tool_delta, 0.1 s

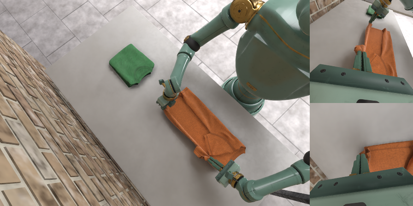R -21 1123 324, -24 95 -22, 73 32 60, 2. L 204 1049 34, -62 51 60, 70 1 71, 3. Base. Camera 1979, -6 95 30, 100 6 0

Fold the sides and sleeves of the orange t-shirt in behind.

R500507498505500500498 L500521498486500507502 B500500500
